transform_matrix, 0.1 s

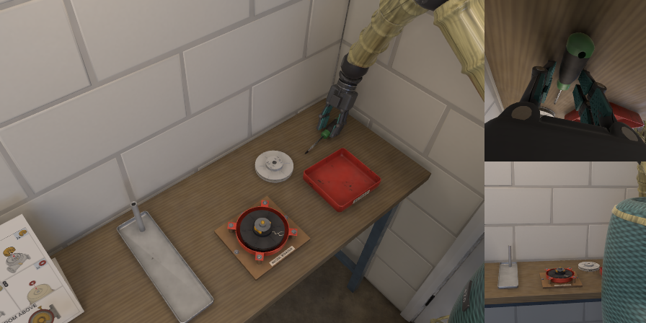R 629 -558 30, 11 35 -93, -95 30 0, 44. Base. Camera 463 503 1042, 28 -59 -76, -91 -42 0
matrix: -0.284 -0.953 0.107 0.629 -0.887 0.303 0.347 -0.558 -0.363 0.004 -0.932 0.030; gripper: 0.044
base: 0.000 0.000 0.000

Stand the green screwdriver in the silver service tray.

matrix: -0.284 -0.953 0.109 0.629 -0.888 0.304 0.345 -0.558 -0.362 0.001 -0.932 0.029
